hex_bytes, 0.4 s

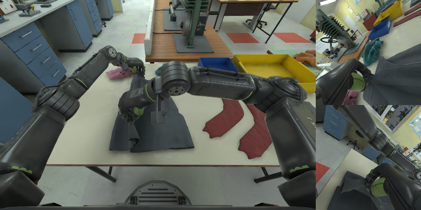R -94 363 242, -15 99 2, -97 -15 18, 0, tips 16 45 122, 21 58 126, 4 56 124, -13 53 122, -28 55 109. L -105 446 598, 15 98 13, -76 20 -62, 0, tips 10 -50 119, 22 -57 125, 4 -62 127, -12 -51 122, -27 -53 109. Base. Head 0 50. Camera 519, -1 77 64, 100 1 0

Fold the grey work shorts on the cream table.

81B84D80F8117F87FFFFF8008008008008008008008008008008008008008008007E383A7F28118077FEFFF8008008008008008008008008008008008008008008008007EE7FE800800
